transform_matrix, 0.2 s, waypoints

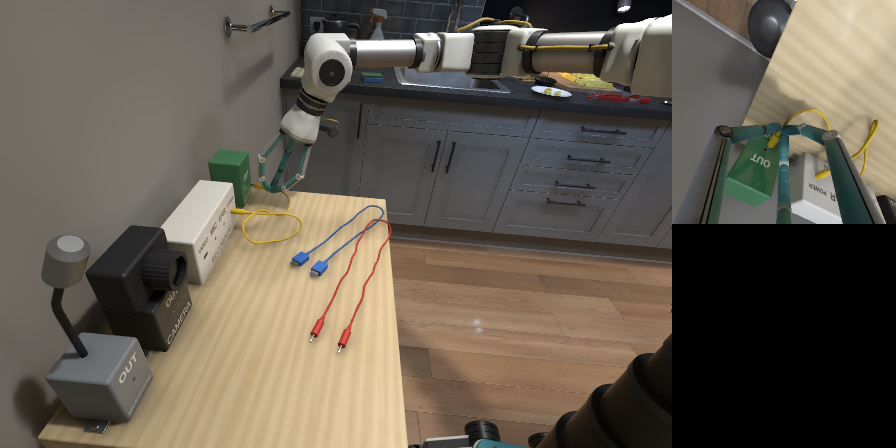R 703 -334 45, 39 3 -92, -10 99 -1, 2, tips 0 -11 198, 1 1 200, -8 5 198. Camera 481 338 445, 9 -81 -58, -99 -15 6
matrix: -0.915 -0.099 0.391 0.703 -0.095 0.995 0.031 -0.334 -0.392 -0.009 -0.920 0.045; gripper: 0.002; thumb: 0.000 -0.011 0.198; index: 0.001 0.001 0.200; middle: -0.008 0.005 0.198

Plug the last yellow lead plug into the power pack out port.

matrix: -0.922 -0.087 0.379 0.705 -0.082 0.996 0.028 -0.334 -0.379 -0.005 -0.925 0.047; gripper: 0.000; thumb: 0.000 -0.007 0.197; index: -0.008 -0.004 0.195; middle: -0.002 0.001 0.196
